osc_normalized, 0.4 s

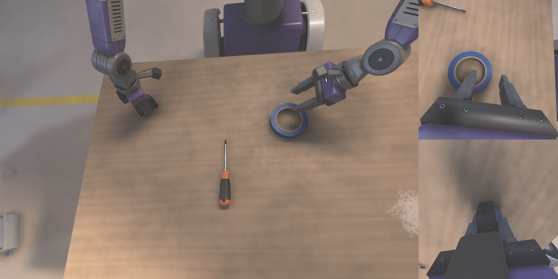R 495 -436 488, 3 -4 -100, -84 -55 0, 36. L 516 60 528, -1 -57 -82, -100 0 0, 50. Camera 824 -125 1122, -30 -12 -95, -2 99 -12

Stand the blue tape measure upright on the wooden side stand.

[0.001, 0.008, -0.007, -0.004, 0.004, 0.004, -0.28, 0.000, 0.001, 0.000, 0.000, 0.000, 0.000, -0.07]
